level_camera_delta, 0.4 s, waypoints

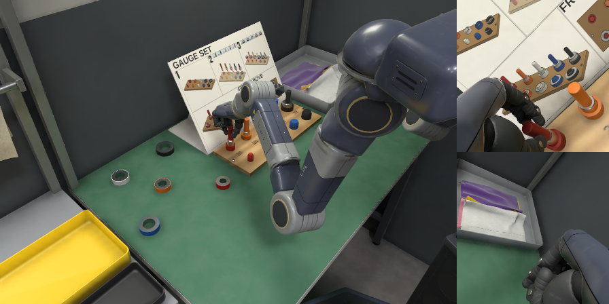R 571 511 1031, -3 100 8, -31 -9 94, 0, tips 21 44 80, 17 48 124, 6 43 74, -10 40 66, -22 39 60. L 8 682 889, -4 100 4, 59 6 -80, 9, tips 15 -34 124, 24 -58 125, 6 -58 125, -10 -43 56, -22 -42 51. Base. Camera 1602, 0 65 76, 100 0 0

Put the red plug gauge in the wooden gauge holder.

R500500500t500500501i500500500m500500500r500500500l499500501 L500506500500500500491t500487495i499504499m500508496r500500500l500500500 B500500500
